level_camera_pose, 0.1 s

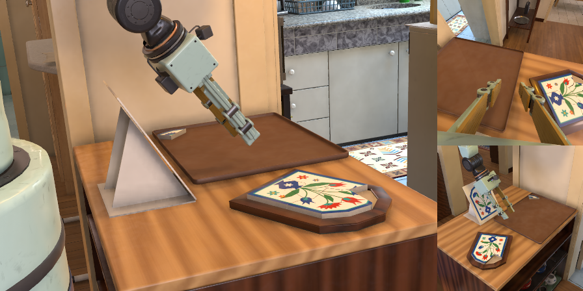R 19 336 1220, 52 80 31, 45 6 -89, 54. Camera 439, -2 29 96, 100 7 0
R505584555552580531545506411054

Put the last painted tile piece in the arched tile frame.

R497584569549580536553506416049
